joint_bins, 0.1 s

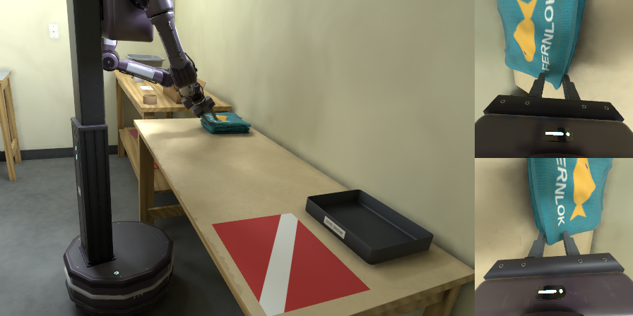R joints 20 13 -71 77 25 -60 -33, 486 2 875, 58 -4 -81, 80 -11 58, 36. L joints -7 12 -17 89 -4 -42 -74, 508 155 875, 58 -12 -81, -80 12 -59, 36. Torso joints 932. Base. Camera -418 -1490 1346, 55 76 -36, 82 -56 9

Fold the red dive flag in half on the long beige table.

128 129 126 129 130 127 128 83 126 129 128 130 128 128 128 83 128 128 128 128
